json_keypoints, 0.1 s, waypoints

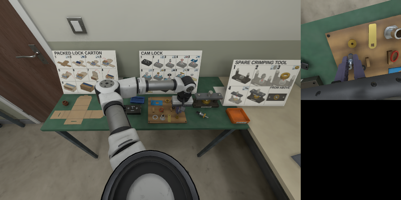R 659 -180 35, -1 0 -100, -1 100 0, 12. Base. Head 0 50. Camera 247 0 634, 64 0 -77, 0 -100 0
{"arm": {"points": [660.3, -179.8, 155.3, 659.5, -196.1, 35.3, 659.2, -163.8, 35.2]}, "base": [0.0, 0.0, 0.000], "head": [-0.002, 0.872]}

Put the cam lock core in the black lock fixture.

{"arm": {"points": [660.1, -177.7, 163.3, 659.3, -188.0, 43.3, 659.4, -168.0, 43.2]}, "base": [-0.6, -0.2, 0.000], "head": [-0.012, 0.867]}
